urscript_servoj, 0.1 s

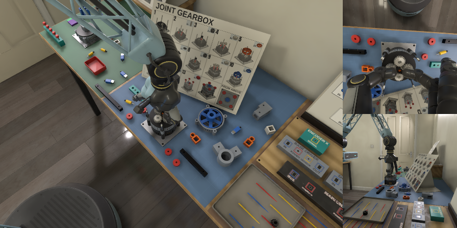R joints 20 40 -7 108 15 34 -117, 633 -258 88, 1 6 -100, 20 98 7, 13, tips 0 -20 158, 30 110 169, 0 16 161, -30 107 170. Torso joints 535. Camera 331 -525 746, 41 31 -86, 58 -82 -2
servoj([0.3533, 0.6925, -0.1249, 1.8918, 0.2587, 0.5932, -2.0347])
rq_move(234)
set_thumb([0.000, -0.020, 0.158])
set_index([0.030, 0.110, 0.169])
set_middle([0.000, 0.016, 0.161])
set_ring([-0.030, 0.107, 0.170])
set_torso([0.535])

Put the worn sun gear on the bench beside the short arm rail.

servoj([0.3530, 0.6827, -0.1258, 1.8925, 0.2562, 0.6022, -2.0325])
rq_move(255)
set_thumb([0.000, -0.016, 0.156])
set_index([0.030, 0.108, 0.170])
set_middle([0.000, 0.009, 0.157])
set_ring([-0.030, 0.099, 0.175])
